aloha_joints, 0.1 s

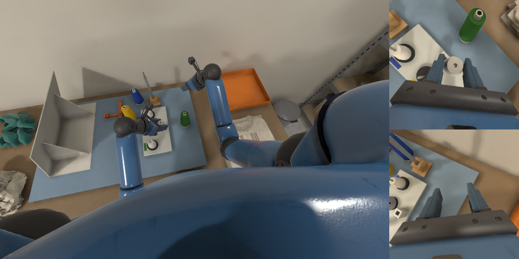R joints -1 16 104 21 -86 153, 622 -120 175, 53 35 -77, 55 -84 0, 54. L joints -10 -4 124 25 -92 141, 447 60 134, 33 -50 -80, -84 -55 0, 40. Torso joints 666. Base. Camera 79 0 792, 41 -12 -90, -27 -96 1
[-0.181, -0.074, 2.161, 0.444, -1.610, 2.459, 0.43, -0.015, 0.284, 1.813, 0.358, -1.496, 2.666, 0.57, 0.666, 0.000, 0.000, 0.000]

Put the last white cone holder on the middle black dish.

[-0.058, -0.018, 2.144, 0.473, -1.681, 2.413, 0.36, -0.015, 0.284, 1.814, 0.358, -1.497, 2.666, 0.57, 0.666, 0.000, 0.000, 0.000]
